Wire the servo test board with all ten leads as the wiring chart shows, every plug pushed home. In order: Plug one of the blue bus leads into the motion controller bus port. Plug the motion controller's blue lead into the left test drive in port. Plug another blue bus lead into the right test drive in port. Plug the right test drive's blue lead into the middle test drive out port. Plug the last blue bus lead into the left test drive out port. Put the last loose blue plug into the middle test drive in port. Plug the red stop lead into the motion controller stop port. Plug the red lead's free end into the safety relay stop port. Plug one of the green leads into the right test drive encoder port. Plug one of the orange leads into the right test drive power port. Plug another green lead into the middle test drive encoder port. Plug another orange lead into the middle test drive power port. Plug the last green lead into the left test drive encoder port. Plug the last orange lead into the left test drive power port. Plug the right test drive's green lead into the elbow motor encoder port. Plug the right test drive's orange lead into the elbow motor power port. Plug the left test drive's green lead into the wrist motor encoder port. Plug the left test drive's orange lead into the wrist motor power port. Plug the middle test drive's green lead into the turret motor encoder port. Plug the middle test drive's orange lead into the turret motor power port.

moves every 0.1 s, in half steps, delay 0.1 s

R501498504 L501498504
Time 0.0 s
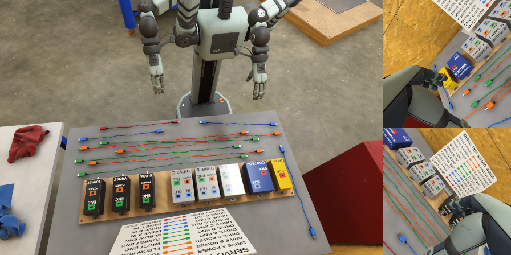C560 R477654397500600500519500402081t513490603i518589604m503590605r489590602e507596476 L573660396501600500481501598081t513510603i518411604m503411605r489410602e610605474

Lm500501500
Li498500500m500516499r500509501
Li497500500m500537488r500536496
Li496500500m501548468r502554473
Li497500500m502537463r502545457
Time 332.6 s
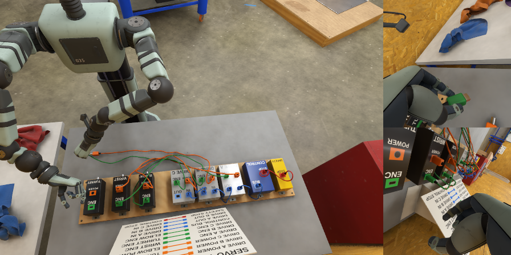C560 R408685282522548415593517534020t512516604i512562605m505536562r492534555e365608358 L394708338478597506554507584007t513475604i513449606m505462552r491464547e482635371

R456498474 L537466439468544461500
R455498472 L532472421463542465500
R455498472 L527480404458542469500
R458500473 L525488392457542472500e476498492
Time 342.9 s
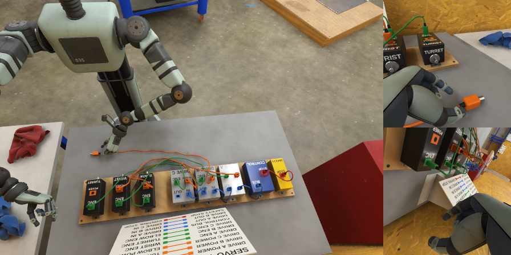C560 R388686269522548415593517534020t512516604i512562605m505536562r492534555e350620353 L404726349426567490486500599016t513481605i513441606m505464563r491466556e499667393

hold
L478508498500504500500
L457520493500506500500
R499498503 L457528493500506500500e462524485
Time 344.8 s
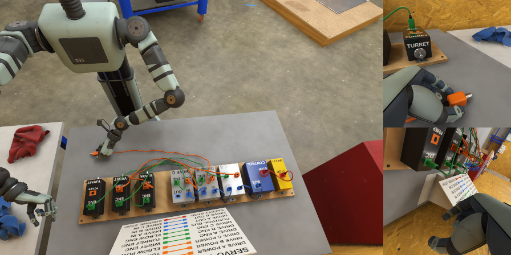C560 R388685269522548415593517534020t512516604i512562605m505536562r492534555e350620353 L396732347426567493490500599011t513477605i513445606m505464563r491466556e492671391

Lt500498499i500504499
Lt500494498i501506498m500500499r500500499
Lt500490496i501510496m500500497r500500497
Lt501487496i502512496
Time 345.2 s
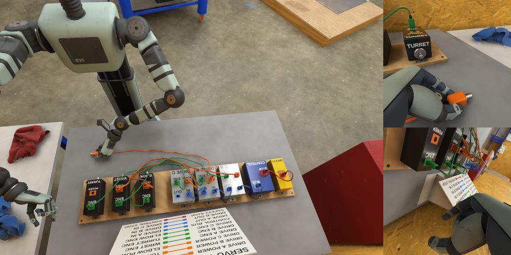C560 R388685269522548415593517534020t512516604i512562605m505536562r492534555e350620353 L396732347426567493490500599007t513475605i513448606m505464563r491466556e492671391

Lm500500497
Lm500500497r500500498
Lr500500498
Lm500500497r500500498
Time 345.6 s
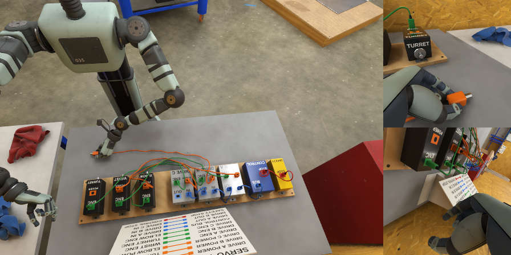C560 R388685269522548415593517534020t512516604i512562605m505536562r492534555e350620353 L396732347426567493490500599006t513474604i514449605m505463559r491466552e492671391

Lr500500498
hold
Lm500500498r500499498
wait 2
L507470502500506494500i501511496m500500498r500499498
L514440497499514487500
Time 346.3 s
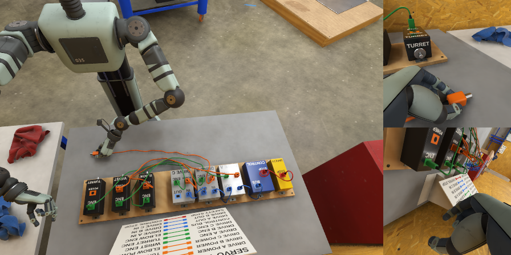C560 R388685269522548415593517534020t512516604i512562605m505536562r492534555e350620353 L396732348426567493490500600006t513474604i514449606m505463555r491465549e492671391

L513424478494526474500e525420465
L508426460489538461500t502489497i502510497m500499499r500499499e505406451
L506428448487544454500
R499498503 L505430445486546452500
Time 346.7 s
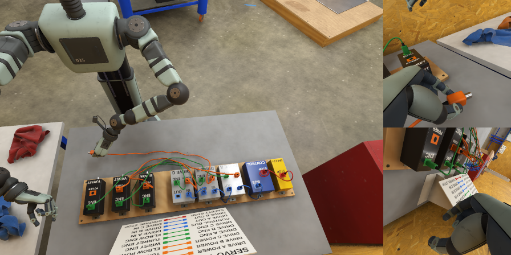C560 R388685269522548415593517534020t512516604i512562605m505536562r492534555e350620353 L399717342442582503513506599006t513474604i513449605m505463553r491464547e496656384

L505434447483546451500t501489497
L505438447481548451500
R501496513 L506448448478546453500
R499496520 L508456448475546456500e453440477
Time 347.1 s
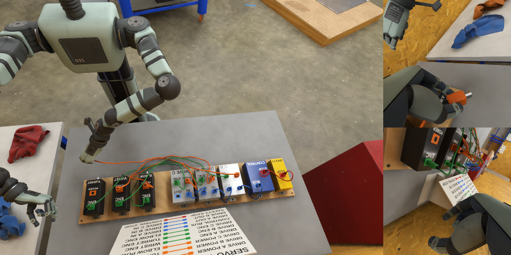C560 R388686269522548415593517534020t512516604i512562605m505536562r492534555e350620353 L401704330476597505548508588006t513474604i514448606m505462553r491464547e488634373

R497498527 L508464448471546458500
R497498531 L508472448466546462500
R496498534 L509484450461546466500
R497498536 L511494451460546468500
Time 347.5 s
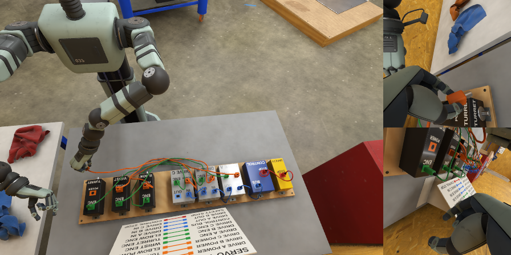C560 R387685274522548415593517533020t512516604i512562605m505536562r492534555e351615354 L404697318504599485576506565006t513474604i514448606m505462553r491464547e479622370

R498498535 L513498450457546472500
R498498533 L513502450456546474500
R497498527 L513510454458544475500
R499498520 L511520462462542478500e496526495
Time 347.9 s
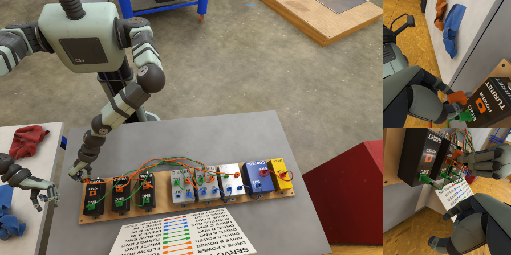C560 R386685280522548415593517533020t512516604i512562605m505536562r492534555e353610356 L406697305514587452594504533006t514474604i514448606m505462553r491464547e476620369

R501498513 L507536474469532486500
R500498506 L507542484478520493500
L504528494489510498500
L502510499496504500500
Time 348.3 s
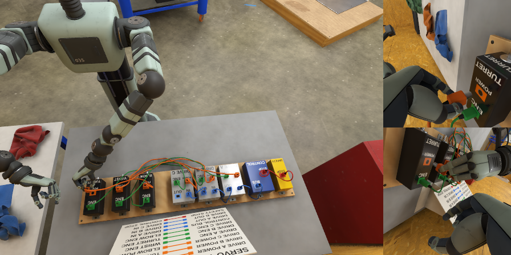C560 R386685282522548415593517534020t512516604i512562605m505536562r492534555e353608356 L407705299509575434599499513006t514474604i514448606m505462553r491464547e475626368

hold
L500498504
hold
hold
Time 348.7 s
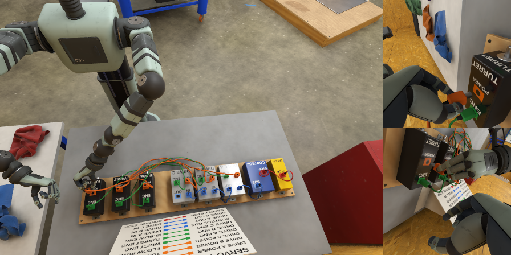C560 R386685282522548415593517534020t512516604i512562605m505536562r492534555e353608356 L407705299509574433599499512006t514474604i514448606m505462553r491464547e475627368

R501500502
R501500502
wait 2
L501508502498500501500
L501518502496500501500
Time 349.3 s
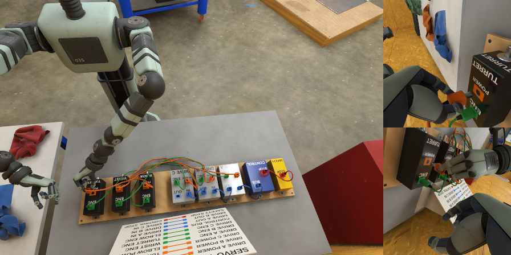C560 R386685282522548415593517534020t512516604i512562605m505536562r492534555e353608356 L407705299509574433599499512006t514474604i514448606m505462553r491464547e475627368

L501514502
L501504502497500499500
hold
hold
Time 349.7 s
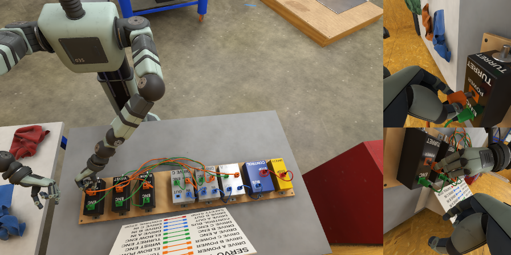C560 R386686282522548415593517534020t512516604i512562605m505536562r492534555e353608356 L407708299509573432599500512006t514474604i514448606m505462553r491464547e475629368

hold
hold
L501504502t500488497i502513496
L501508502t500487496
L501510502i501513495
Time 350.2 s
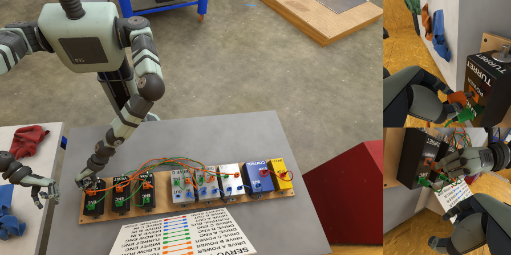C560 R386685282522548415593517534020t512516604i512562605m505536562r492534555e353608356 L407708299509573432599500512006t514474604i514448606m505462553r491464547e475630368

L501508502i501513495
L501506504
hold
hold
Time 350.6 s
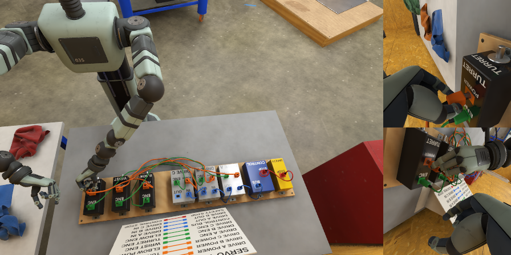C560 R386685282522548415593517534020t512516604i512562605m505536562r492534555e353608356 L407710299509572432599500512006t512474604i513449605m505462553r491464547e474631368

hold
L505508502t503478492i504522491m500500501r500501501
L508514505t505467483i507532482
L513520506t506464481i508535479
